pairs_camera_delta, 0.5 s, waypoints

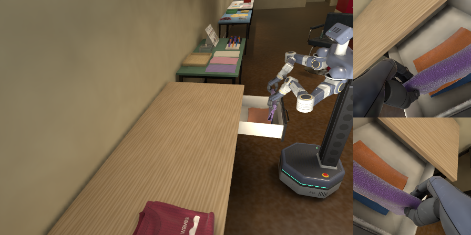R 849 -224 1968, 22 84 49, -93 3 37, 7, tips 17 37 123, 21 60 126, 4 59 125, -12 53 122, -27 56 109. L 773 -88 1767, 22 84 49, 93 -3 -37, 10, tips 16 -37 124, 21 -61 125, 3 -62 125, -13 -56 122, -28 -58 109. Base. Camera 1801, -9 -84 -54

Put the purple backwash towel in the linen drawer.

R: position x=+2 y=+10 z=+5 rotation rx=-0.5 ry=+0.3 rz=-0.9 grip=-7 thumb thumb_x=+0 thumb_y=+20 thumb_z=-8 index index_x=-1 index_y=-14 index_z=-5 middle middle_x=+0 middle_y=-7 middle_z=-2 ring ring_x=+0 ring_y=-1 ring_z=+0 little little_x=+0 little_y=-1 little_z=+0 | L: position x=+2 y=+10 z=+5 rotation rx=-0.4 ry=+0.5 rz=-0.8 grip=-10 thumb thumb_x=+1 thumb_y=-19 thumb_z=-8 index index_x=+0 index_y=+12 index_z=-4 middle middle_x=+0 middle_y=+6 middle_z=-2 ring ring_x=+0 ring_y=+0 ring_z=+0
